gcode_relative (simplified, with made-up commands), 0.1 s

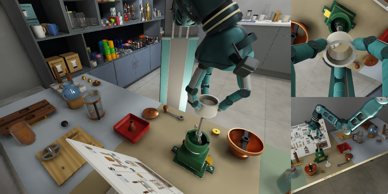R 590 37 253, 0 0 -100, -47 -88 0, 46, tips 0 -31 152, 28 16 152, -28 16 152. Base. Camera 873 -66 447, -81 -15 -56, -16 99 -3

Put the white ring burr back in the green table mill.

G91 G1 X0.1 Y0.1 Z-3.7 A0.0 B0.0 C0.0 S31.9
